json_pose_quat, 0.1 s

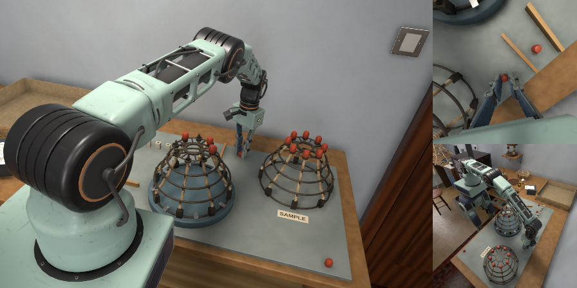R 684 -149 37, -1 1 -100, 51 86 0, 17. Base. Camera -218 -219 686, 81 15 -57, 23 -97 8
{"arm": {"position": [0.684, -0.149, 0.037], "rotation": [0.004, -0.263, -0.965, -0.002], "gripper": 0.017}, "base": [0.000, 0.000, 0.000]}

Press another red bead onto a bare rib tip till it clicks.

{"arm": {"position": [0.684, -0.149, 0.038], "gripper": 0.000}}
